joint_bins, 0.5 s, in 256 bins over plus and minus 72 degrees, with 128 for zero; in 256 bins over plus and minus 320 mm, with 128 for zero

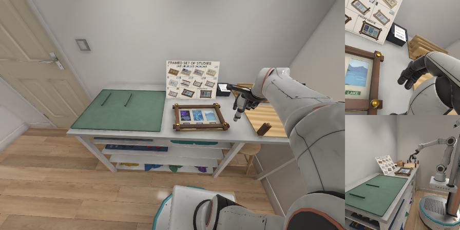R joints 16 -15 119 -14 47 -10, 530 -120 163, -1 -1 -100, 95 -30 -1, 69, tips 21 21 177, 34 112 178, 9 112 178, -14 57 93, -30 56 84. Torso joints 340. Base. Camera 21 168 609, 70 10 -71, 15 -99 0

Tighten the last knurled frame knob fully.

145 137 116 170 152 34 130 128 128 128 128 128 128 128 128 128 128 128 128 128 128 128 128 128 128 128
